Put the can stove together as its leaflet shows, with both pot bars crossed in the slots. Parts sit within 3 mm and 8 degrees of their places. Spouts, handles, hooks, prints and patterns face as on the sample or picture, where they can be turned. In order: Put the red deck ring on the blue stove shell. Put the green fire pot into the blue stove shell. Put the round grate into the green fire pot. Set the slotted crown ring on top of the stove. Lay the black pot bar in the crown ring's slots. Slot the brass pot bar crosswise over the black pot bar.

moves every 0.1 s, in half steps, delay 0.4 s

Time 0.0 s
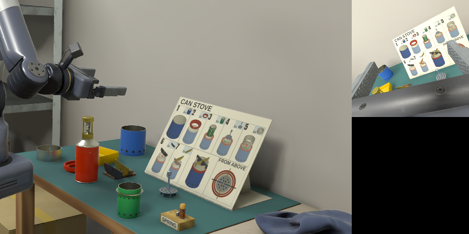C512 R463550582566509575571524434110e391477577

hold
R501502512496504502500
R503504528490508506500
R507508554482512511500
R510510576476514511500
R508510590476514511500
R507510598478510511500
R501510600482506511500
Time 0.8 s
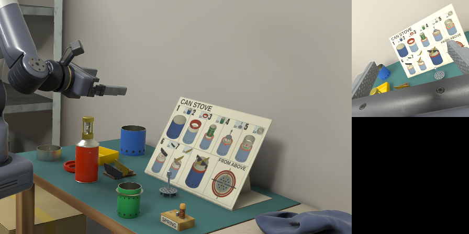C512 R464551588569518570566523429110e385475585

R497510604486504511500
R491510605492500510500
R485512605497498512500
R481512601499498512500
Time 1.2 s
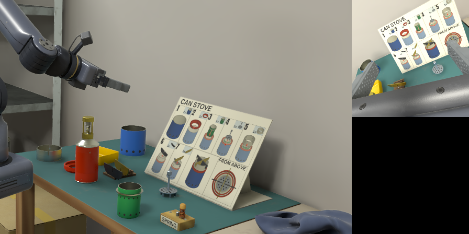C512 R465553606572532562560516422110e371476596

R475512601499498514500
R469514602499498516500
R461514600499498518500
R454516596499498518500
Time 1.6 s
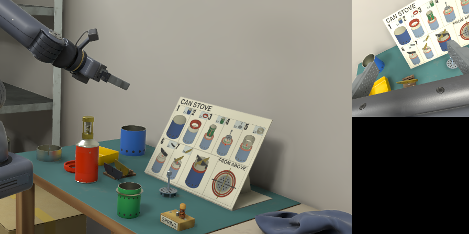C512 R462556632569542559558518420110e357478589

R450518592499500518500
R444522591499500518500
R444526585497502518500
R444536581493506520500
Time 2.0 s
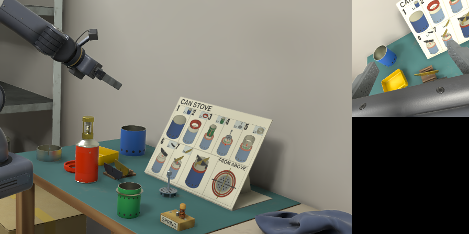C512 R453559653562551559556524421110e362477580

R446550577487508521500
R451564566483512521500
R460576554481518519500
R472578539481522517500
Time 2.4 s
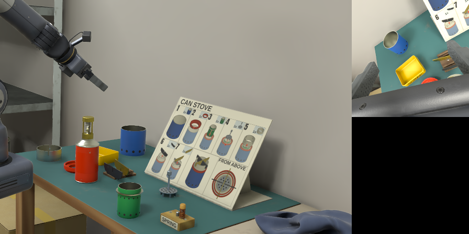C512 R441565672556561556549529418110e374476583

R481580527481524515500
R487580515481524513500
R492580508480526509500
R496578502480528507500
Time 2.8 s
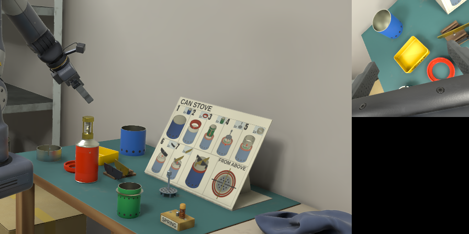C512 R432579683553574541536524410110e382475599

R500578498480530507500
R502578496484528507500
R504580494488524505500
R504574494492516502500
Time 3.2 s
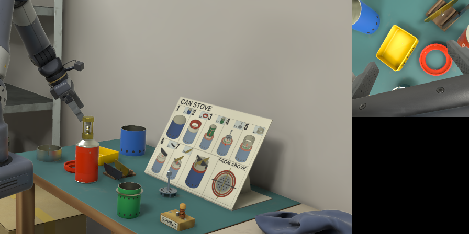C512 R430599687552584516513510401110e387483627

R502566498496508502500
R502544498
R502516498
R500500498
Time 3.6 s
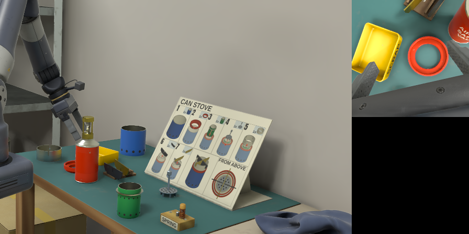C512 R430614686550586499496501400110e390490641

hold
hold
hold
hold
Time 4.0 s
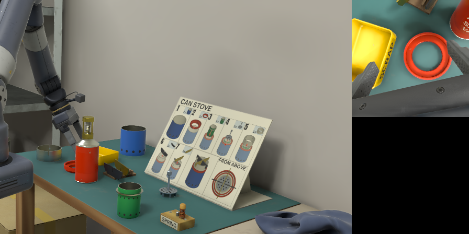C512 R430622686550587497494500400110e392497649

hold
R502498498
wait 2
R500502494
R499518480500504500500
R500536466500510500500
R501552468500512500500
R499560478500510500500
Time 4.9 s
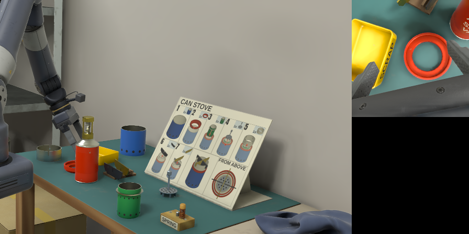C512 R430622686550587497494500400110e392496649

R499550488
R500532496
R500516498
hold
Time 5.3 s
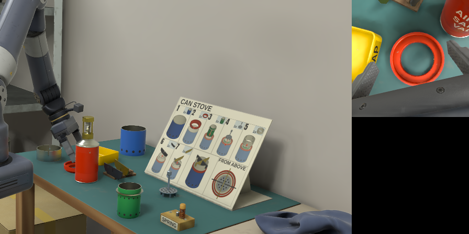C512 R430631680549587493487500401110e394500653

hold
hold
R500498498500500500475
hold
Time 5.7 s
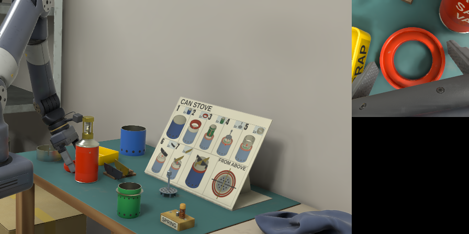C512 R430638679549587493486500401110e395506658

hold
hold
hold
hold
hold
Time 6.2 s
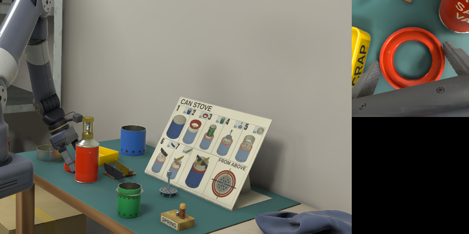C512 R430637679549587493486499401095e395506658

hold
R502482500
R504462504
R513442517502496500500
R524430537502490498500
R537430554500484498500
R543436566500480500500
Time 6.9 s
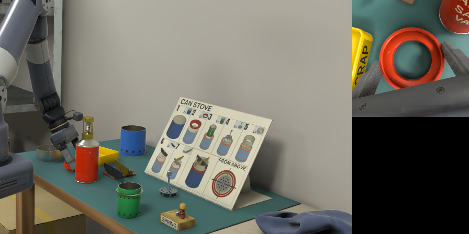C512 R431634680549587493486499401095e395503656

R547444574500478500500
R550450578500478500500
R552456580500478500500
R552460582500478498500
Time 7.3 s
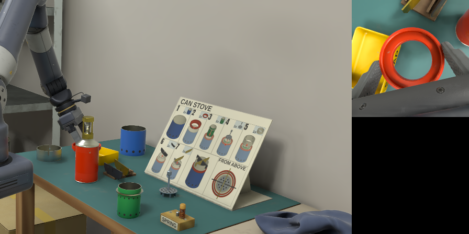C512 R436621689550586497495500400095e395498650

R552468584502478498500
R554476586502478500500
R554488586500480500500
R552498584500480500500
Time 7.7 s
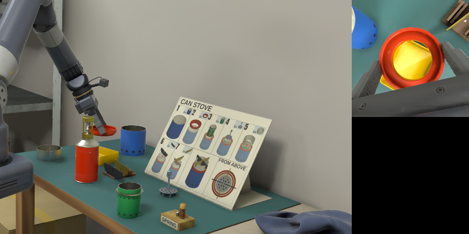C512 R447611707549587505511500401095e398498648

R545506568502486500500
R532510549502492498500
R515506523
R504500506
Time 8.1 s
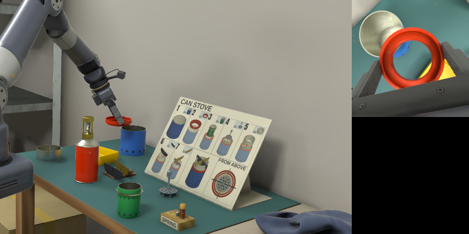C512 R460607728548587514529499404095e406507656

R500498498
hold
hold
hold
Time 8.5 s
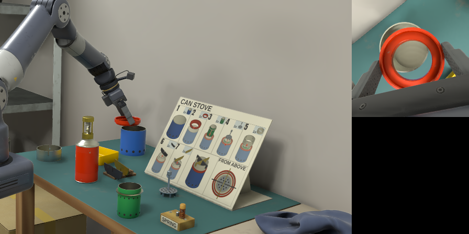C512 R465609735548586516532500405095e408513659

R512502509
R525508521
R529512523
R521512517
R510514510
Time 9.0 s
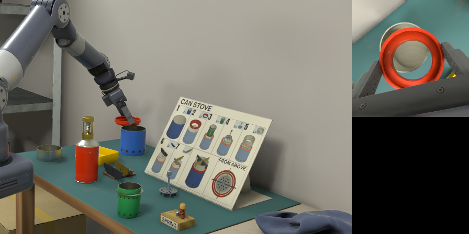C512 R465609735548586516532500405095e408513659

R502514502
R500512498
R498510498
R500510498
